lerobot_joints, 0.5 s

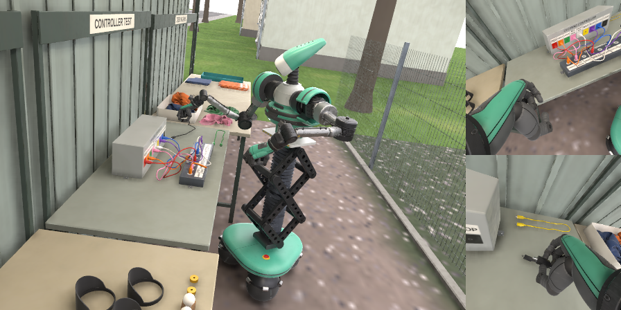R joints 2 27 26 114 9 -89 49, 426 -499 939, 17 12 -98, 47 -88 -3, 2, tips 17 34 106, 19 57 107, 7 45 63, -10 42 56, -22 42 50. L joints 78 80 -74 82 120 -66 -29, 487 406 1041, -16 -25 -95, -86 51 1, 12, tips 17 -28 106, 17 -66 108, 7 -44 74, -9 -40 66, -21 -39 60. Torso joints 314. Base. Camera 1374 1583 1646, -51 -78 -36, -86 50 13
{"right_j1.pos": 1.5, "right_j2.pos": 27.2, "right_j3.pos": 25.6, "right_j4.pos": 114.2, "right_j5.pos": 9.5, "right_j6.pos": -89.5, "right_j7.pos": 49.3, "right_grip.pos": 2, "right_thumb_x.pos": 17.3, "right_thumb_y.pos": 34.4, "right_thumb_z.pos": 106.1, "right_index_x.pos": 18.7, "right_index_y.pos": 57.3, "right_index_z.pos": 107.1, "right_middle_x.pos": 6.6, "right_middle_y.pos": 44.5, "right_middle_z.pos": 63.1, "right_ring_x.pos": -10.0, "right_ring_y.pos": 42.1, "right_ring_z.pos": 56.0, "right_little_x.pos": -21.9, "right_little_y.pos": 41.6, "right_little_z.pos": 50.4, "left_j1.pos": 77.6, "left_j2.pos": 79.8, "left_j3.pos": -73.6, "left_j4.pos": 82.4, "left_j5.pos": 119.7, "left_j6.pos": -66.0, "left_j7.pos": -29.3, "left_grip.pos": 13, "left_thumb_x.pos": 17.2, "left_thumb_y.pos": -27.9, "left_thumb_z.pos": 106.2, "left_index_x.pos": 17.3, "left_index_y.pos": -66.3, "left_index_z.pos": 107.5, "left_middle_x.pos": 6.6, "left_middle_y.pos": -43.6, "left_middle_z.pos": 74.4, "left_ring_x.pos": -9.5, "left_ring_y.pos": -40.3, "left_ring_z.pos": 66.3, "left_little_x.pos": -21.4, "left_little_y.pos": -38.7, "left_little_z.pos": 59.7, "t1.pos": 313.9, "forward.pos": 0.0, "left.pos": 0.0, "turn_left.pos": 0.0}

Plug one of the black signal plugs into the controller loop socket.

{"right_j1.pos": 20.0, "right_j2.pos": 19.4, "right_j3.pos": 6.6, "right_j4.pos": 108.7, "right_j5.pos": -16.1, "right_j6.pos": -111.9, "right_j7.pos": 76.6, "right_grip.pos": 0, "right_thumb_x.pos": 20.8, "right_thumb_y.pos": 58.0, "right_thumb_z.pos": 89.9, "right_index_x.pos": 23.6, "right_index_y.pos": 35.2, "right_index_z.pos": 91.1, "right_middle_x.pos": 6.6, "right_middle_y.pos": 44.6, "right_middle_z.pos": 63.7, "right_ring_x.pos": -10.5, "right_ring_y.pos": 41.6, "right_ring_z.pos": 56.7, "right_little_x.pos": -21.5, "right_little_y.pos": 41.7, "right_little_z.pos": 50.3, "left_j1.pos": 77.6, "left_j2.pos": 79.9, "left_j3.pos": -73.6, "left_j4.pos": 82.5, "left_j5.pos": 119.7, "left_j6.pos": -66.0, "left_j7.pos": -29.3, "left_grip.pos": 13, "left_thumb_x.pos": 17.4, "left_thumb_y.pos": -27.5, "left_thumb_z.pos": 106.1, "left_index_x.pos": 17.9, "left_index_y.pos": -66.4, "left_index_z.pos": 107.3, "left_middle_x.pos": 6.6, "left_middle_y.pos": -43.7, "left_middle_z.pos": 74.6, "left_ring_x.pos": -9.5, "left_ring_y.pos": -40.4, "left_ring_z.pos": 65.8, "left_little_x.pos": -21.2, "left_little_y.pos": -39.2, "left_little_z.pos": 59.5, "t1.pos": 314.0, "forward.pos": 0.0, "left.pos": 0.0, "turn_left.pos": 0.0}
